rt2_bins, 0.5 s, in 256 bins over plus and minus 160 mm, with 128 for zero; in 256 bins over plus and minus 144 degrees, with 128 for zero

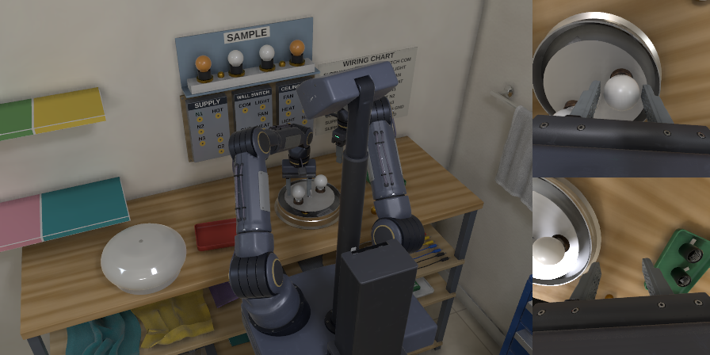R 576 -306 1002, 0 0 -100, 49 -87 0, 56. L 499 -96 954, 0 0 -100, 35 94 0, 56. Base. Camera -819 460 2042, 77 -26 -58, -34 -94 -3

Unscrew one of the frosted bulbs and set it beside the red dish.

0 128 128 128 128 128 128 125 128 129 128 128 128 71 126 128 128 128
